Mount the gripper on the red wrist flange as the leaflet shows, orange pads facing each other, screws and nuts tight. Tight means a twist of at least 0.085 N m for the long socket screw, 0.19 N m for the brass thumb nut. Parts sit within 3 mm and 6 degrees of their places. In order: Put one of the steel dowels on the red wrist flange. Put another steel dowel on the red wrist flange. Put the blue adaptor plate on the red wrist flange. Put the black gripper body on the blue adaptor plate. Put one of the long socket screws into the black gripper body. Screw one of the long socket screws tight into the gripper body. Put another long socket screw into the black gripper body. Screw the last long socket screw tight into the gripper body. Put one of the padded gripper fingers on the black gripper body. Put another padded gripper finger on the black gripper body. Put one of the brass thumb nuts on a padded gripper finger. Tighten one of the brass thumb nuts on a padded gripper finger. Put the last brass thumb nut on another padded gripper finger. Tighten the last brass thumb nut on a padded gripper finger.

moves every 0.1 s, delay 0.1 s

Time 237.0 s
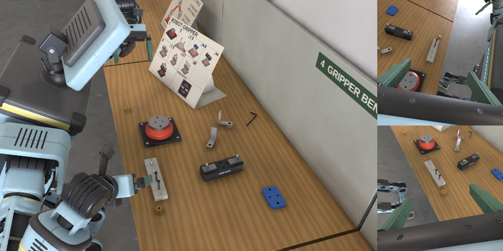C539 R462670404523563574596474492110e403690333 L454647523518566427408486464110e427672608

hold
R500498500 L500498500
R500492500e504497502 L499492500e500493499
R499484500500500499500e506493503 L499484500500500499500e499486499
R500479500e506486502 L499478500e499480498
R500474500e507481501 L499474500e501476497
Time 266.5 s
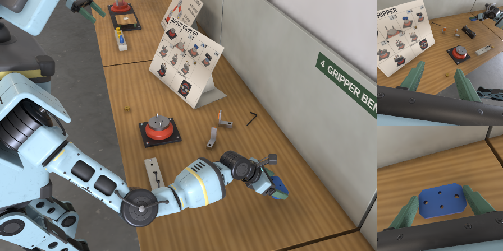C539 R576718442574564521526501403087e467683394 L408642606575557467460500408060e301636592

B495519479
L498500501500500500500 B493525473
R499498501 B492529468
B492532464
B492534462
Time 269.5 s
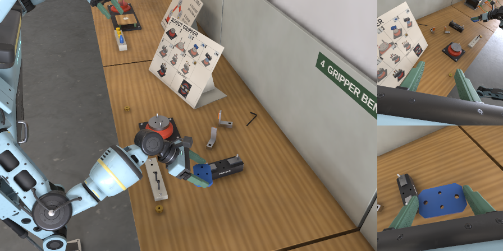C539 R513701442577564505506500400087e412688395 L423642616563557447435500424060e317636634

R470494546500496500500e519475492
R470495546500497500500e522473497
R470497546500497501500e525473504
R472497546500497501500e526475512
R472499546500496501500e525478518
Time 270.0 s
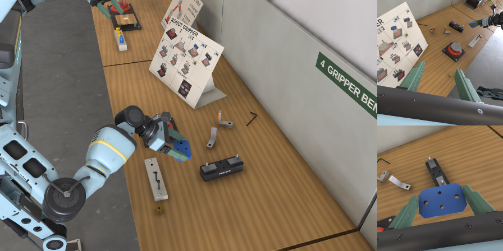C539 R495699470576564510513500401087e425673394 L423642616563557447435500424060e317636634

R472498546500496500500e524481524
R473499547500497500500e522485531
R474501548500497500500e519489536
R475502549500496500500e516492540
R475504549500496500500e513495543
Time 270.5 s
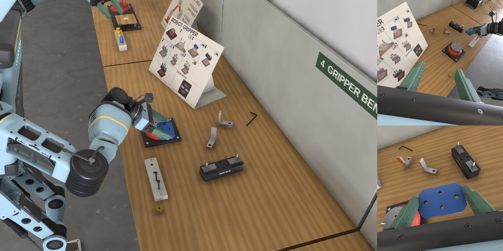C539 R480699497576564515519500402087e436666412 L423642616563557447435500424060e317636634

R478505549500497500500e510496545
R481508550500497501500e506497547
R487512548500497501500e502499545
R494515543500497500500e500500539
R503516530500497500500e499500526
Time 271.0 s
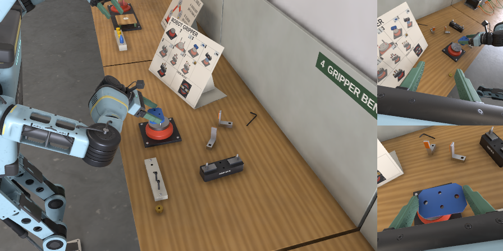C539 R472704521574564518524500403087e439665432 L423642616563557447435500424060e317636634

R509514517e499500513
R508507507
hold
hold
R500500499
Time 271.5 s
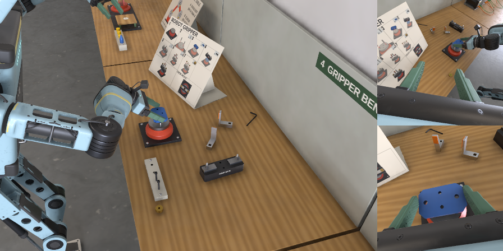C539 R475709527574564520526500403087e438665441 L423642616563557447435500424060e317636634

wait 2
R499503500501499500500
R498506501e500499498
R499507501501499500500e501497500
R500505501e501498501
R500505500
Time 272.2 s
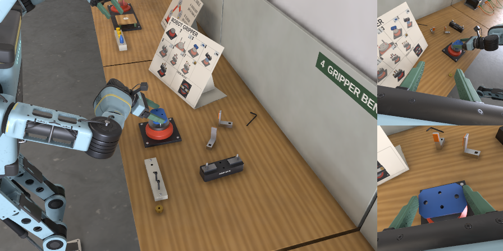C539 R474710528574564522527501404087e438664440 L423642616563557447435501424060e317636634

R500503500
R499503500
R499504500
hold
Re501496501
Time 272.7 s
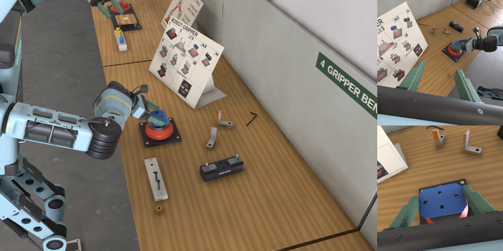C539 R474713528574564522527501404087e438665440 L423642616563557447435500424060e317636634

hold
hold
hold
R500504500
R500507500e501499502
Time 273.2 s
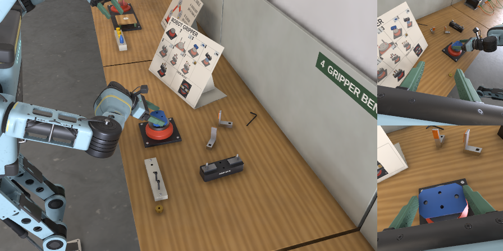C539 R474713528574564522527502404087e438664441 L423642616563557447435500424060e317636634

R500509499e501497502
R501507499e500498502
R500504500
hold
hold
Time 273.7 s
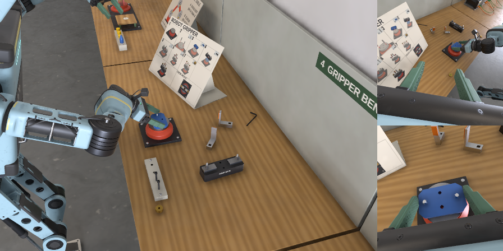C539 R474716528574564522527501404087e438664441 L423642616563557447435500424060e317636634

hold
R500502500500500500515
hold
hold
hold
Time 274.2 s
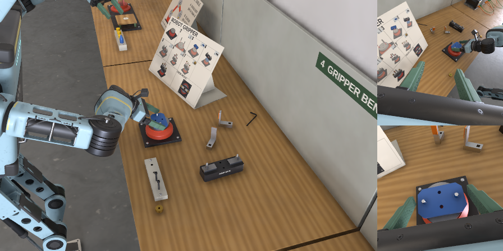C539 R474717528574564522527501404102e438664442 L423643616563557447435500424060e317636634

R499498500
R495492499e504490500
R490485497e508480500
R485477496e510472501
R482473494e509473500
